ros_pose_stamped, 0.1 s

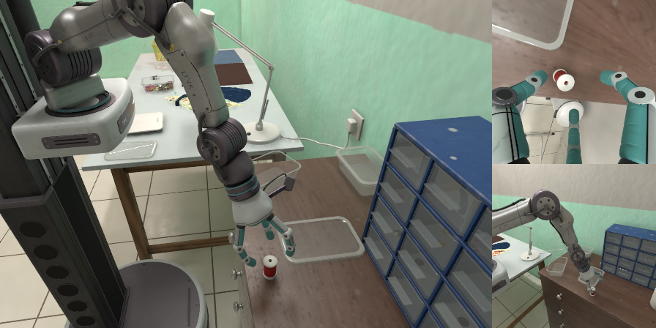R 428 -301 79, 32 -26 -91, -20 -96 21, 70, tips 0 -42 123, 36 21 123, -36 21 123. Camera 336 -685 543, 11 82 -56, 99 -14 -2
pose: {position: {x: 0.4284, y: -0.3014, z: 0.0789}, orientation: {x: 0.974, y: -0.081, z: 0.175, w: 0.121}}
gripper: {position: 0.0695}
thumb: {thumb_x: 0.0000, thumb_y: -0.0418, thumb_z: 0.1230}
index: {index_x: 0.0358, index_y: 0.0206, index_z: 0.1231}
middle: {middle_x: -0.0357, middle_y: 0.0206, middle_z: 0.1231}

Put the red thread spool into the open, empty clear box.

pose: {position: {x: 0.4290, y: -0.3015, z: 0.0755}, orientation: {x: 0.974, y: -0.081, z: 0.175, w: 0.121}}
gripper: {position: 0.0563}
thumb: {thumb_x: 0.0000, thumb_y: -0.0308, thumb_z: 0.1230}
index: {index_x: 0.0268, index_y: 0.0156, index_z: 0.1231}
middle: {middle_x: -0.0268, middle_y: 0.0156, middle_z: 0.1231}
